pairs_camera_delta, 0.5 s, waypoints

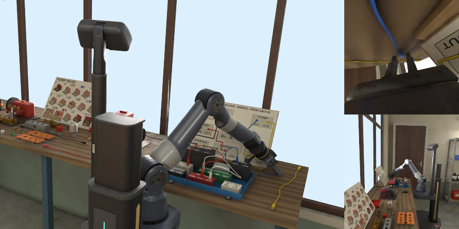R 508 273 1621, 64 68 34, -21 -28 94, 25. Base. Camera 674, 7 -96 -26

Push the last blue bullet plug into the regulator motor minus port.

position x=-2 y=+9 z=+2 | base forward=+0 left=+0 turn_left=+0.0
